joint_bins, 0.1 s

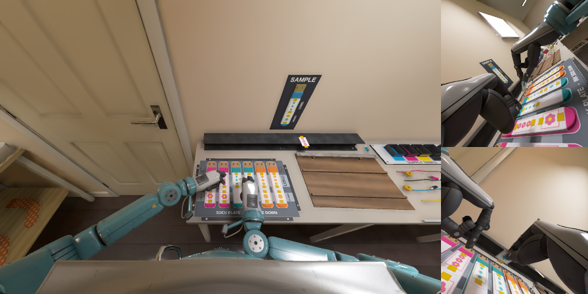R joints 12 28 -77 108 108 80 -78, 381 -91 94, 76 0 -64, 64 -12 76, 0, tips 16 42 125, 17 53 126, 7 44 67. L joints 16 30 -52 100 -110 15 137, 392 -7 65, 29 -51 -81, -40 70 -59, 0, tips 21 -44 80, 17 -47 124, 6 -43 75. Torso joints 426. Base. Head 0 50. Camera 111 4 628, 64 0 -77, 0 -100 0

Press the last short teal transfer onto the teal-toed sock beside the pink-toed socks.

128 128 128 128 128 128 128 0 128 128 128 128 128 128 128 128 128 128 128 128 128 128 128 128 0 128 128 128 128 128 128 128 128 128 128 128 134 128 128 128
